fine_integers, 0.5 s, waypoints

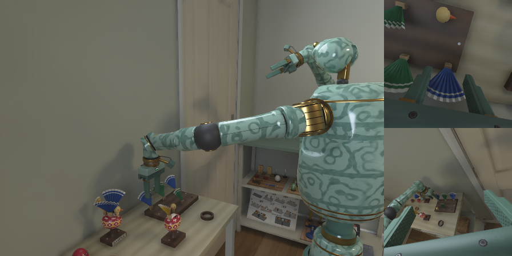R 420 -89 570, 52 75 -41, 67 -66 -34, 110. L 507 550 99, 2 1 -100, -36 93 0, 50. Base. Camera -371 1037 585, 76 -61 -22, -62 -78 -1
42021,-8929,57026,-20998,-6222,-11054,11000,50694,54985,9863,-5662,30720,100,5044,0,0,0

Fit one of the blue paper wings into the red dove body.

42053,-8930,57005,-20999,-6220,-11049,11000,50709,55077,8063,-5636,30681,-7,3144,-5,13,0
